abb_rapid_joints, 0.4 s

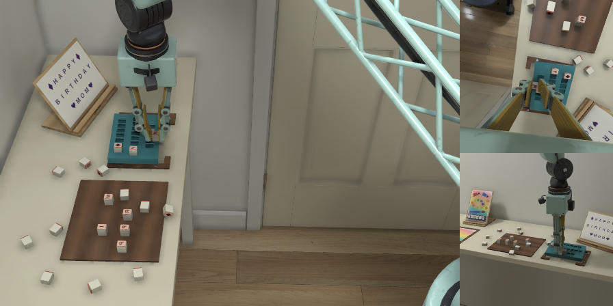R joints 49 58 92 0 28 39, 594 -645 58, 2 -2 -100, 100 4 2, 23. Torso joints 244. Base. Camera 406 424 1035, 1 -71 -70, -100 -2 1
MoveAbsJ [48.8,57.8,92.3,-0.1,28.1,38.9], vmax, fine, tool0;
g_MoveTo 22.9;
Set_torso [243.7];
Set_base [0.0,0.0,0.0];

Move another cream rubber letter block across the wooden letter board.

MoveAbsJ [48.7,58.2,91.6,-0.3,29.8,39.0], vmax, fine, tool0;
g_MoveTo 18.1;
